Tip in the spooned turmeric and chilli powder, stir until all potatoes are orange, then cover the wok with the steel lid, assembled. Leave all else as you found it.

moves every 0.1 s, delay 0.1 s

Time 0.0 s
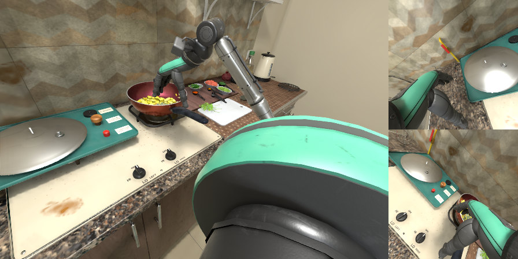C536 R486560370500600500415500553096t515488623i521606624m504606625r487607622l472604602e565567334 L385555305501600500585500448096t515512623i521394624m504394625r487393622l472396602e410551219 E441532

hold
B500498500
B500494498
B501488496
B501481494
B502474493
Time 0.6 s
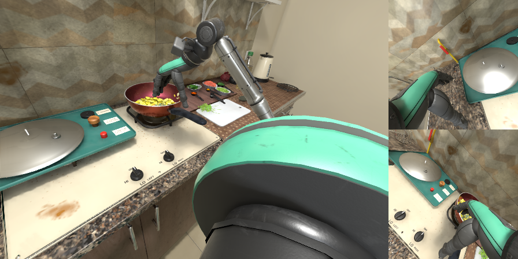C536 R488557368500600500415500553096t515488623i521606624m504606625r487607622l472604602e567564331 L387553302501600501585500448096t515512623i521394624m504394625r487393622l472396602e412549216 E441532

B502468491
B502463489
B502458487
B502453486
R501500501 B502449485
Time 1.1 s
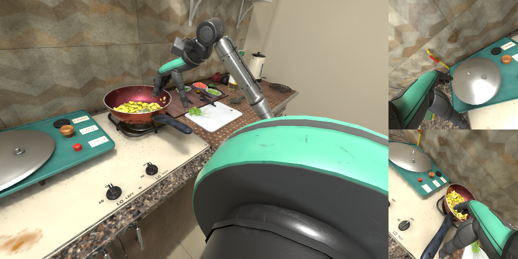C535 R491555374500600500415500553096t515488623i521606624m504606625r487607622l472604602e570563337 L390551308501600500585500448096t515512623i521394624m504394625r487393622l472396602e415547223 E441532

B502445484
B503442483
B503440482
B503439482
B502438482
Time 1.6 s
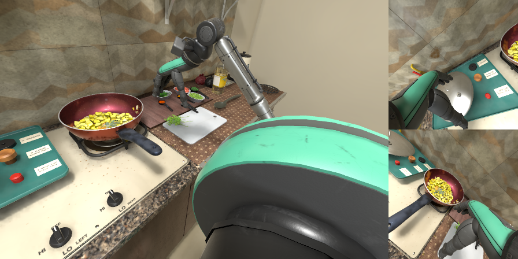C535 R489557380500600500416500554096t515488623i521606624m504606625r487607622l472604602e567564342 L387553316501600500585500447096t515512623i521394624m504394625r487393622l472396602e411548230 E441532

B503437482
B503438481
B503439482
B502441483
L500499498 B502444484
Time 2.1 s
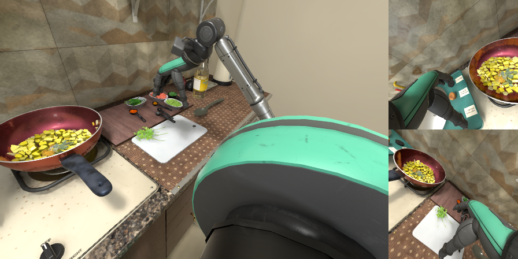C536 R489557373500600500416500554096t515488623i521606624m504606625r487607622l472604602e565563333 L387552309501600500585500447096t515512623i521394624m504394625r487393622l472396602e410548219 E441532

B502447484
B503451485
B503455486
B502460488
B501465490
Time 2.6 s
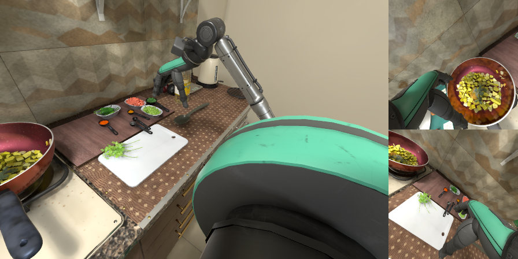C536 R486558366500600500415500553096t515488623i521606624m504606625r487607622l472604602e563565328 L384553301501600500585500448096t515512623i521394624m504394625r487393622l472396602e408549212 E441532

L500499498 B501472492
B501478493
B501484495
B501490497
hold
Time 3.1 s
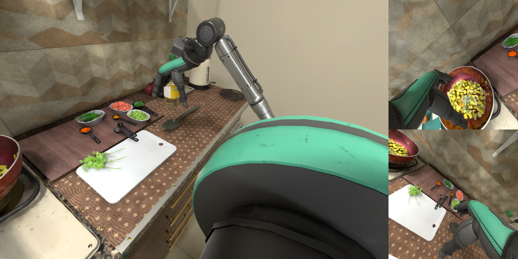C536 R492557368500600500415500552096t515488623i521606624m504606625r487607622l472604602e570563332 L391552302500600500586500449096t515512623i521394624m504394625r487393622l472396602e416548216 E441532

hold
hold
hold
hold
hold
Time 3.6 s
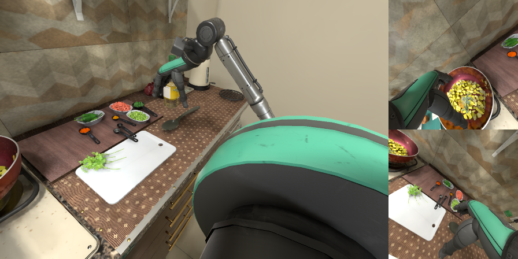C536 R491556368500600500415500552096t515488623i521606624m504606625r487607622l472604602e571563333 L391552301501600500586500449096t515512623i521394624m504394625r487393622l472396602e417548216 E441532

hold
hold
hold
E511498
E535495
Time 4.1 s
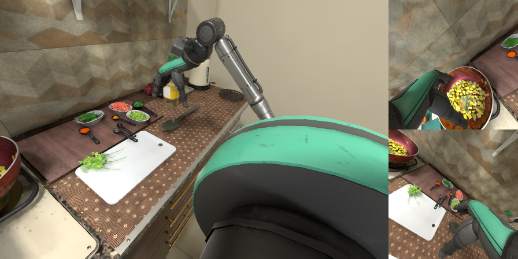C536 R486557369500600500415500553096t515488623i521606624m504606625r487607622l472604602e565564332 L385553304501600500585500448096t515512623i521394624m504394625r487393622l472396602e410548218 E441532

E569490
E603485
E629481
E643480
E643480
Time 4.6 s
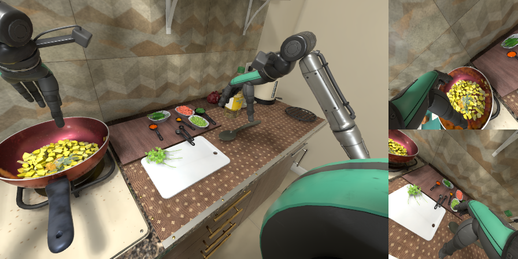C534 R538557366500600500438500579096t515488623i521606624m504606625r487607622l472604602e600564305 L421552339501600500562500422096t515512623i521394624m504394625r487393622l472396602e415548250 E466529

E628482
E600486
E563491
hold
hold
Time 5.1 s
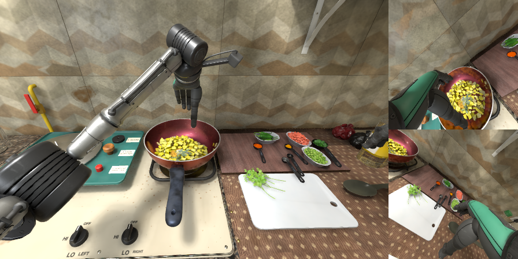C531 R609559316500600500496500600096t515488623i521606624m504606625r487607622l472604602e624566230 L498555363500600500505500400096t515512623i521394624m504394625r487393622l472396602e442551293 E499524

hold
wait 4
Li499500500m500505500r500501500
Li497500500m500529496r500518501l500505503
Li496500500m501553477r501547490l503533506
Li495500500m502551460r502561461l507560489
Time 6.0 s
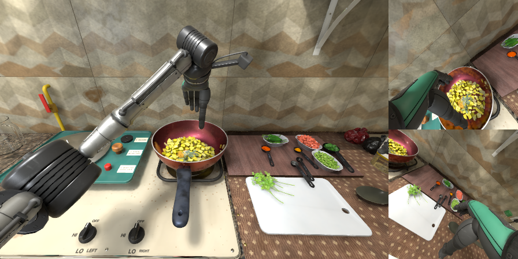C531 R613559311500600500500500600096t515488623i521606624m504606625r487607622l472604602e624566225 L504555362500600500501500400096t515512623i520394624m504405625r487399622l472397603e445551296 E500524

Lm502529457r502542450l507555459
Lm501509473r501515459l502527455
Lm500501490r501502482l501504474
Lm500500497
Lr500500498l501500498
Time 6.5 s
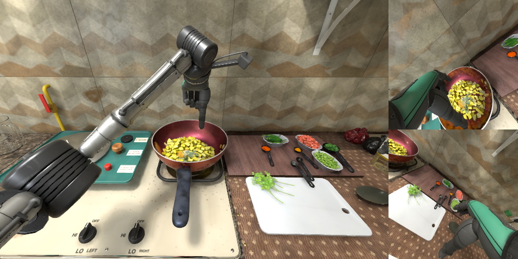C531 R613559311500600500500500600096t515488623i521606624m504606625r487607622l472604602e624566225 L504555362500600500501500400072t515512623i515395624m506456576r490460568l478462564e445551296 E500524

Ll501500498
Lt500499500i500504501r500500499l500499497
L495500502500499500500t500494502i500512502e495497500
L488500504500497500500t500489501i500516501e488493501
L476499508500494500500t500485501i500508501e479489501
L466499511500492500500i500504500e473486500
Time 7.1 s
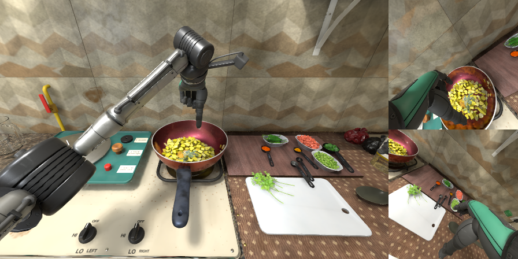C531 R613560311500600500500500600096t515488623i521606624m504606625r487607622l472604602e624566225 L501555364500600500503500400056t515503625i515409625m506456575r490460566l479461560e442550296 E500524

L456498515500490500500t500496500i501508500m500500499l500500499e470485498
L449498518500488500500t500503500i500499500e472489496
L445499519500486500500t500496500i500502500e476495496
L444499519500486500500t500497500i500498500l501500500e478497495
L444499520500486500500m500500501
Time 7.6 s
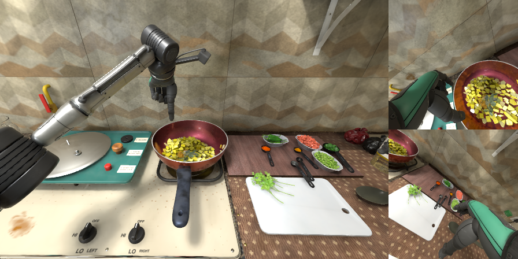C531 R613560311500600500500500600096t515488623i521606624m504606625r487607622l472604602e624567225 L473555373501600500527499404045t515495625i515413626m506456574r490460566l479461559e426544294 E500524

L444497520500486500500
L444499520500486501500
L444499520500486501500
L444498520501486501500
L445498519501486500500
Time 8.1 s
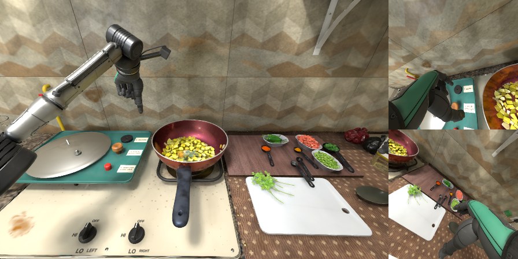C531 R613559311500600500500500600096t515488623i521606624m504606625r487607622l472604602e624566225 L447554382500600499547499412046t515494625i515412626m506456575r490460566l479461559e421542293 E500524

L450499517500488500500
L457499515500489501500
L469498512501492501500
L479499508501494501500
L489499504
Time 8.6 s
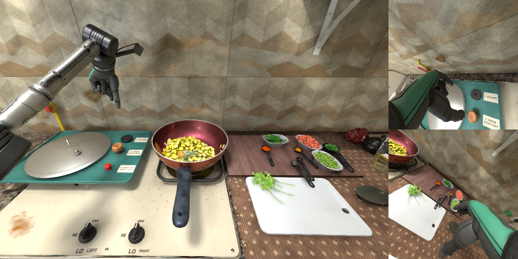C531 R613559311500600500500500600096t515488623i521606624m504606625r487607622l472604602e624566225 L425553390500600500563499423046t515494625i515412626m506456575r490460566l479461559e422537293 E500524

hold
L500499500
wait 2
R500503500e499505502 L500503501
R500509501e498515506 L500510501e502515504
R500518501499500500500e496525510 L500519501499500500500e502529506
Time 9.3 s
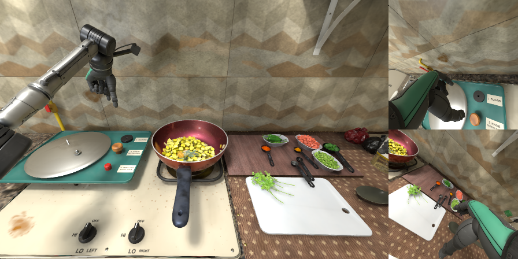C531 R613560311500600500500500600096t515488623i521606624m504606625r487607622l472604602e624567225 L423554390500600500565500424046t515494625i515412626m506456575r490460566l479461559e423536293 E500524

R500524501e496532511 L500527501e501537507
R500529502e494537509 L500530502e499540507
R500526501e495533508 L500527501e498537507
R500522500e497529508 L500522500e498533507
R500519499e498527508 L500519499e498531507
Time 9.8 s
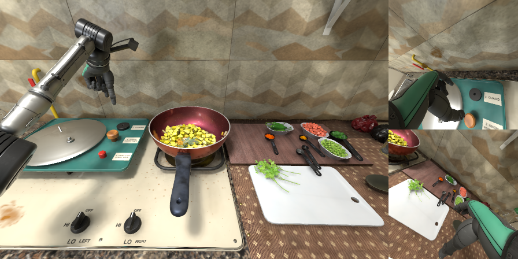C533 R613561308500600499501501600096t515488623i521606624m504606625r487607622l472604602e620571225 L423556388500600499564499423046t515494625i515412626m506456575r490460566l479461559e422542293 E500524

R500520499e498528509 L500520499e499532507
R500520500e498527509 L500520500e499532507
R500520500e499527509 L500520500e499532508
R500520499e499528509 L499519499e500533508
R500520499e498529510 L500518499e501534509
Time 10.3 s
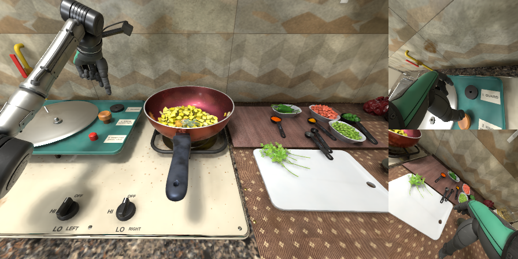C536 R612559302500600499501501600096t515488623i521606624m504606625r487607622l472604602e619574224 L422555382500600499564500423046t515494625i515412626m506456575r490460566l479461559e421547291 E500524

R500517499e499527512 L500515498e502532509
R500511498e501522513 L500509498500500500500e503528510
R500503498501500500500e501512509 L499500498501499499500e504516507
Re500504504 Le504505503
R500497498 L500496498
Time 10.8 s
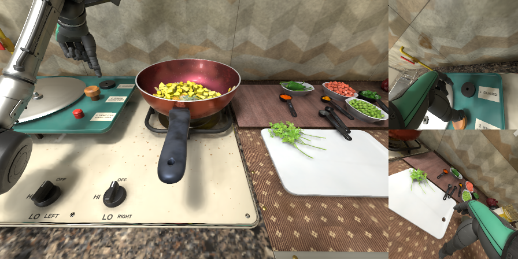C540 R613550291500600499501501600096t515488623i521606624m504606625r487607622l472604602e619570219 L423545373500600499564500423046t515494625i515412626m506456575r490460566l479461559e422545286 E500524

hold
hold
L500508506
L501514510
L501520515500501501500
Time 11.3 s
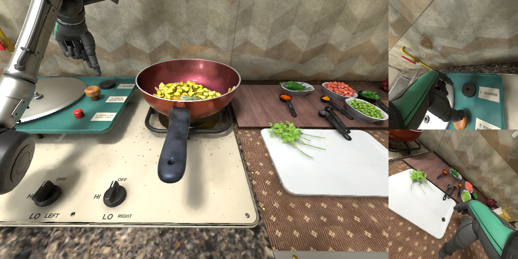C540 R613550291500600500501500600096t515488623i521606624m504606625r487607622l472604602e619569219 L423544373500600500564500423046t515494625i515412626m506456575r490460566l479461559e423545287 E500524

L501524517
L501526516
L501526513
L500522508
L500518503
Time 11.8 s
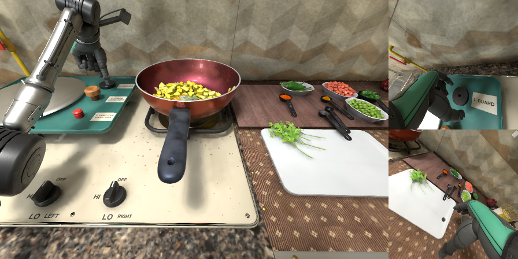C540 R613550291500600500501500600096t515488623i521606624m504606625r487607622l472604602e619569219 L424556381500600500563500423046t515494625i515412626m506456575r490460566l479461559e426547287 E500524

L500510500
hold
Lt500498500i500503500m500500499
L499505500t500493500i500507500m500500497r500500498l500500498
Lt500489500i500511500r500500497
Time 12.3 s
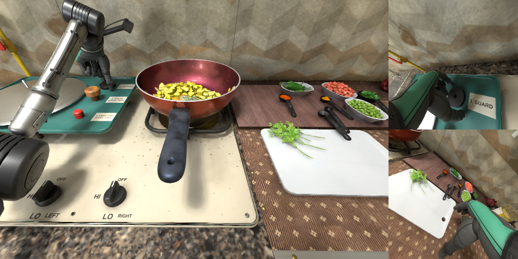C540 R613550291500600500501500600096t515488623i521606624m504606625r487607622l472604602e619570219 L424560382500600500563500423046t515494625i515412626m506456574r490460566l479461559e426549287 E500524

L499507500t500490500m500500497r500500497l500500497
L498510500499499500500t500495500i500503500m500500497r500500497
L499501501500500500500t500499500i500498500m500500497r500500497l500500498
L499499500499500500500t500501500i500497500m500500497l500499498
L499500500r500499499
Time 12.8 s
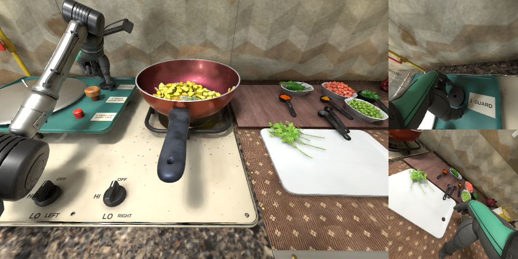C540 R613550291500600500501500600096t515488623i521606624m504606625r487607622l472604602e618570219 L424560382500600501563500423037t515489625i515419626m506456569r490460561l479460555e426549287 E500524

hold
hold
L499501500m500500501
Lt500493500i500505500l500501501
Lt500488499i500510499m501500500l501500500
L499501499t501487499i501512499m500500497r500499498l500499498
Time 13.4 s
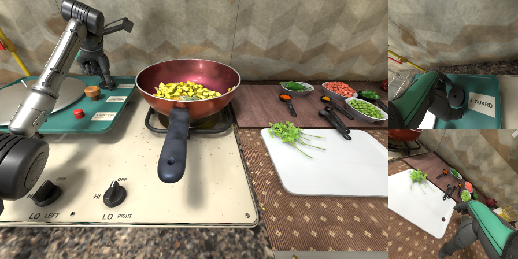C540 R613550291500600500501500600096t515488623i521606624m504606625r487607622l472604602e619569219 L424560382500600500563500423037t515489625i515418626m506456568r490459560l478460555e426549287 E500524

Lt501488499i501511499
Li501511499m500500497r500499497l500499498
Lt501489498i501512498m500499498l500500498
Lt500488498m500499498r499499498
L500500500
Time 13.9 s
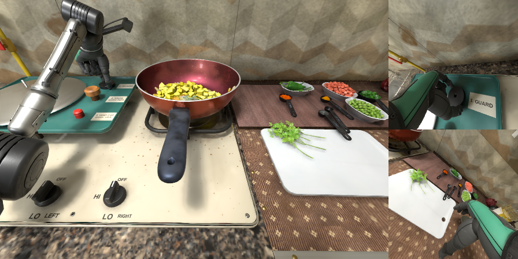C540 R613550291500600500501500600096t515488623i521606624m504606625r487607622l472604602e619569219 L424560381500600500563500423030t515483624i515423625m506455564r490458557l478459552e426549287 E500524

L500494500
L500486499
L500473499500499500500
L500465499
L497459498
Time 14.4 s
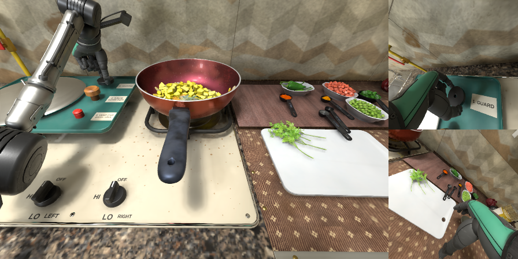C541 R613550291500600500501500600096t515488623i521606624m504606625r487607622l472604602e619569219 L424555381500600499564499423030t515483624i515423625m506455563r490457556l478459551e427545287 E500524

L492460496
L482464491
L472470487
L462478483
L457485480
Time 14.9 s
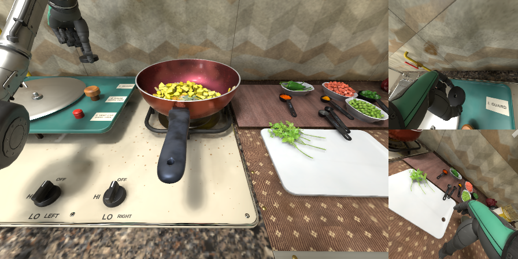C540 R613550291500600500501500600096t515488623i521606624m504606625r487607622l472604602e619569219 L417536378500600499564500423030t515483624i515423625m506455563r490457556l478459551e426533288 E500524

L455491479
L455492479
L455492479
L455491479
L458492481
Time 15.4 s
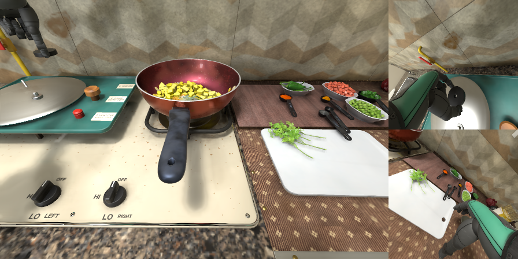C540 R613550291500600500501500600096t515488623i521606624m504606625r487607622l472604602e619569219 L394530368500600500564500423030t515483624i515423625m506455563r490457556l478459551e413535283 E500524

L463493483
L472495487
L481496491t502488499r500499499l500499500
L490498495
L497499498500500501500
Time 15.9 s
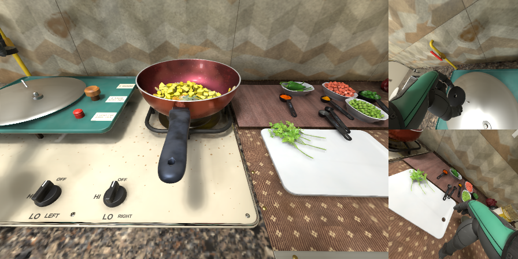C540 R613550291500600500501500600096t515488623i521606624m504606625r487607622l472604602e619569219 L377527360500600500564500423030t515483624i515423625m506455563r490457556l478458551e405534279 E500524

hold
hold
L500507500
L500514499e494512495
L500521499
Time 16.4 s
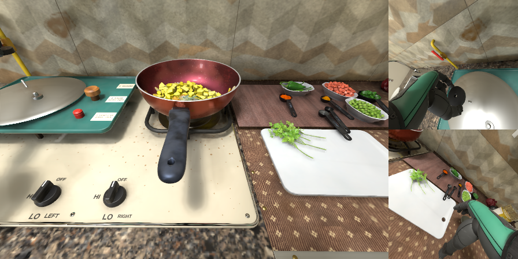C540 R613550291500600500501500600096t515488623i521606624m504606625r487607622l472604602e619569219 L376527360499600500564500423030t516483625i515423625m506455563r490457556l478458551e404535279 E500524

L500523498
L500525499
L500523499
L500519500
L500515500
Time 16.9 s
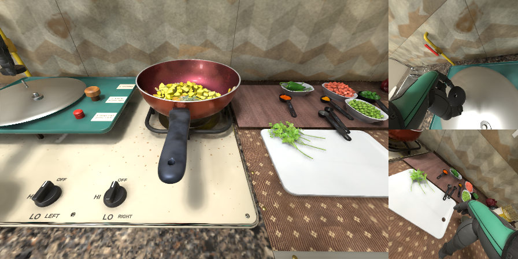C540 R613550291500600500501500600096t515488623i521606624m504606625r487607622l472604602e619570219 L376539359499600500564500423030t516483625i515423625m506455563r490457556l478458551e401545276 E500524

L500508500
hold
hold
hold
hold
L501501499
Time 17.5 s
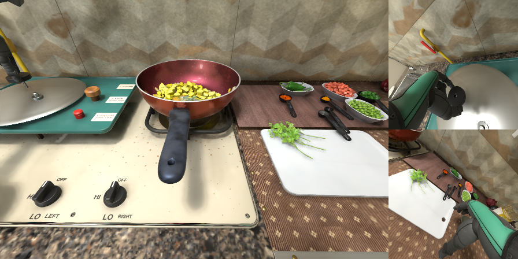C540 R613550291500600500501500600096t515488623i521606624m504606625r487607622l472604602e619570219 L376544359499600500564500423030t516483625i515423625m506455563r490457556l478458551e400548275 E500524

L501503499
L500505499
L500505500t500488498
L500505500
L500499500
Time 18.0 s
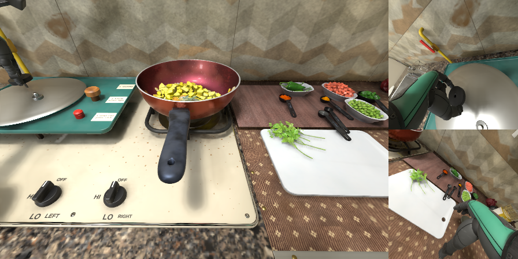C540 R613550291500600500501500600096t515488623i521606624m504606625r487607622l472604602e619570219 L377545359499600500564500423030t516484625i515423625m506455563r490457556l478458551e400549274 E500524

L499497500
hold
hold
hold
hold
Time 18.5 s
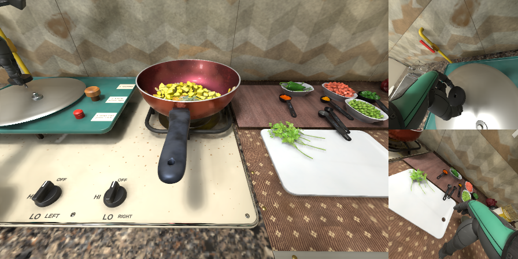C540 R613550291500600500501500600096t515488623i521606624m504606625r487607622l472604602e619570219 L377545359499600500564500423030t515484625i515423625m506455563r490457556l478458551e400549274 E500524

hold
hold
L501500500
L501501500
L501503500
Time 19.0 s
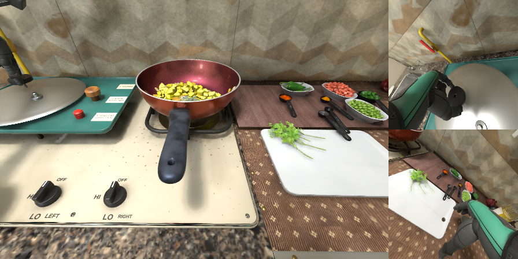C540 R613550291500600500501500600096t515488623i521606624m504606625r487607622l472604602e619570219 L377545359499600500564500423030t515484625i515423625m506455563r490457556l478458551e400549274 E500524

L501504500
L500504500
L500504500
L500504500
L500504499
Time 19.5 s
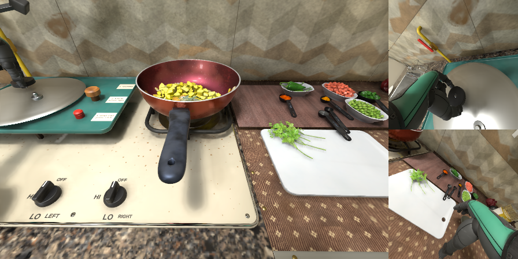C540 R613550291500600500501500600096t515488623i521606624m504606625r487607622l472604602e619570219 L377547359499600500564500423030t515484625i515423625m506455563r490457556l478458551e400550274 E500524

L500504499
L500504500
L500504500
L500504500
L500504500
